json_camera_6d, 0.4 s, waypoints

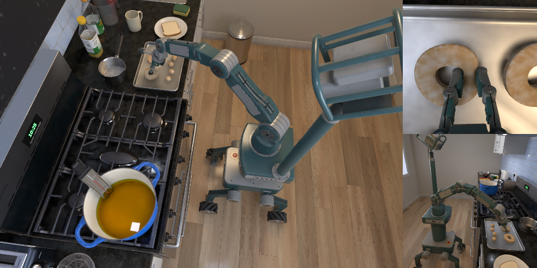R -275 -360 1439, -47 38 80, 5 -89 46, 14. Base. Camera 2052, 2 -46 -89
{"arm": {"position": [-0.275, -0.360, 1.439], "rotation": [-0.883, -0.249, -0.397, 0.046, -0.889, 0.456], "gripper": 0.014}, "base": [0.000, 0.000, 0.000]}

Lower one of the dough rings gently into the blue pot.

{"arm": {"position": [-0.274, -0.365, 1.430], "rotation": [-0.895, -0.200, -0.398, 0.029, -0.917, 0.397], "gripper": 0.013}, "base": [0.000, 0.000, 0.000]}
